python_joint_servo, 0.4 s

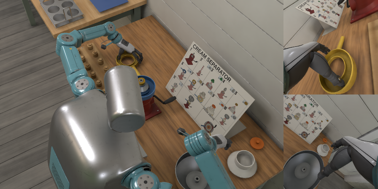R joints 103 58 -38 141 88 -115 73, 421 -239 263, 0 0 -100, 100 0 0, 96, tips 15 -12 123, 21 106 124, 4 106 125. L joints 114 88 -115 75 138 -57 -80, 492 536 20, 6 -6 -100, -69 72 -8, 96, tips 15 16 121, 22 -109 122, 4 -111 123. Torso joints 130. Base. Camera -69 -581 1333, 30 53 -80, 86 -51 -1
right.servo_j([1.804, 1.018, -0.667, 2.468, 1.531, -2.006, 1.273])
right.gripper.move(0.096)
right.move_thumb(0.015, -0.012, 0.123)
right.move_index(0.021, 0.106, 0.124)
right.move_middle(0.004, 0.106, 0.125)
left.servo_j([1.998, 1.539, -2.002, 1.312, 2.417, -0.994, -1.388])
left.gripper.move(0.096)
left.move_thumb(0.015, 0.016, 0.121)
left.move_index(0.022, -0.109, 0.122)
left.move_middle(0.004, -0.111, 0.123)
torso.move(0.130)
base.move(0.000, 0.000, 0.000)

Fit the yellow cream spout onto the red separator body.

left.servo_j([1.984, 1.533, -2.008, 1.305, 2.434, -0.982, -1.406])
left.move_thumb(0.016, 0.010, 0.123)
left.move_index(0.022, -0.104, 0.124)
left.move_middle(0.004, -0.103, 0.124)
